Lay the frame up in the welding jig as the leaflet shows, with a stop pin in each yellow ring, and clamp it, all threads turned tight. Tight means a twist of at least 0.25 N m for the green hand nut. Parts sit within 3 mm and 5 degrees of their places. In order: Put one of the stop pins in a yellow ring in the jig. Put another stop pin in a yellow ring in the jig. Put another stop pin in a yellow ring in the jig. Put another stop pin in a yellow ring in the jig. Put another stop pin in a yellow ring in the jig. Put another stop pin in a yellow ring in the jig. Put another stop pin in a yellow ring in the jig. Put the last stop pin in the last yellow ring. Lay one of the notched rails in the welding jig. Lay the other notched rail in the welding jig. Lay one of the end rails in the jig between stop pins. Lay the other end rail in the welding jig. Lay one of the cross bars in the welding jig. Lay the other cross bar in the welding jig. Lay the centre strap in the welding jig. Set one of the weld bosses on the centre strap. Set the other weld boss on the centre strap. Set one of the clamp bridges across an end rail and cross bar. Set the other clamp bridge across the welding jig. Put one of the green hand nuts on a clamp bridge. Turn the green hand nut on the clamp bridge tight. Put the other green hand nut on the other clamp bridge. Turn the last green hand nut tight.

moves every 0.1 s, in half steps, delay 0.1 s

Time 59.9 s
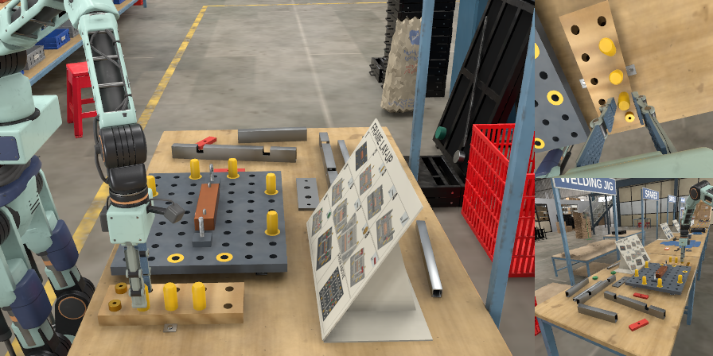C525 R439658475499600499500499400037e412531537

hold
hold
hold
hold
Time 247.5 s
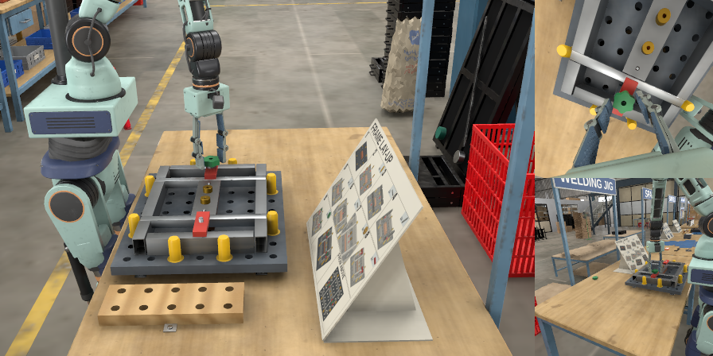C525 R462644596500600499439500421053e435497628

R500500500500384500500
R500498500500382500500
R500500500500382500500
R501500498500382500500
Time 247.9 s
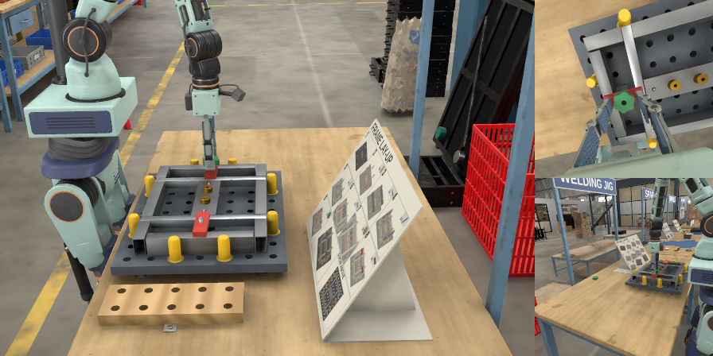C525 R462644596500600500524499403053e432495619

R500500500500384500500e492496473
R500500500500384500500
R500500500500382500500
R500500500500384500500
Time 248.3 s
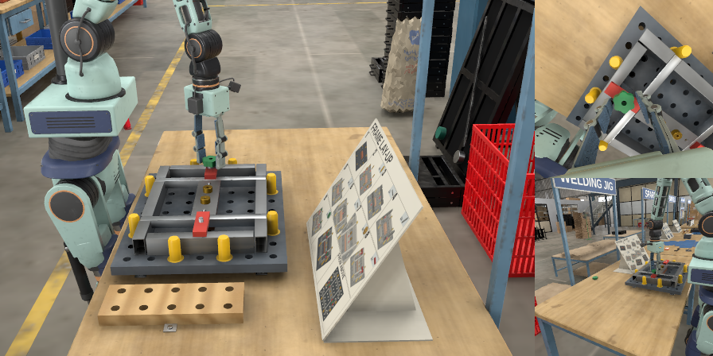C525 R462645596500600500590500457053e430494613

R500500500500384500500
R500500500500382500500
R500498500500382500500
R498500499500384500500e490500476
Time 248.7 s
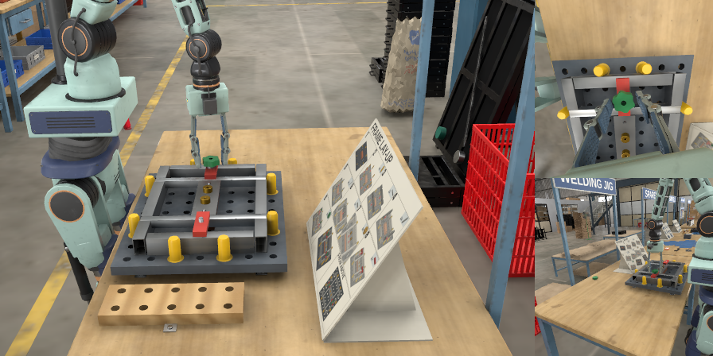C525 R462644596500600500590500544053e428494606

R498500499500392500480
R500500500500430500500
R500500500500470500500
R500500500500492500500
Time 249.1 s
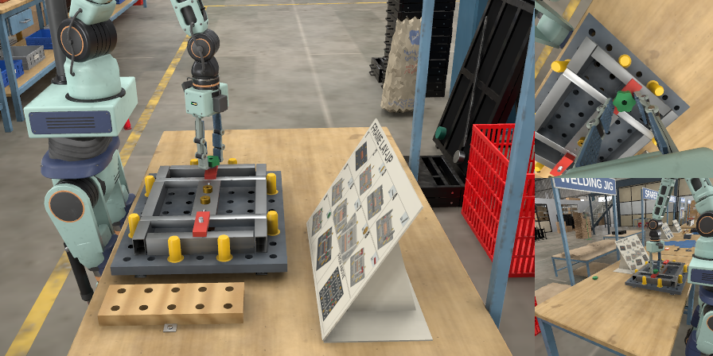C525 R462644596500600500555500584042e427494603

R498500499
hold
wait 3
R498500499500550500500
R498500499500600500500
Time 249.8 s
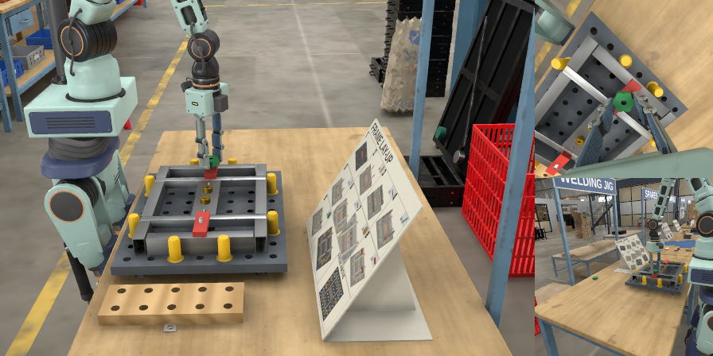C525 R462644596500600500557500582041e427494603

R498500499500620500500
R499502502500622500500
R499502502500620500500
R500502500501620498500e513500534
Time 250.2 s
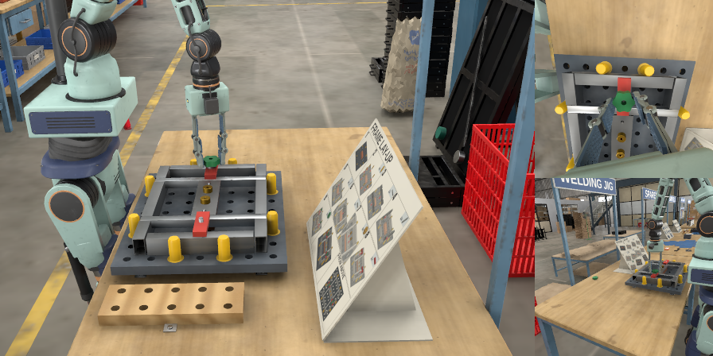C525 R462644596500600500600500508041e429494610

R500502500501618498500
R500502500500616500500
R500502500500618500500
R500502500500618500500
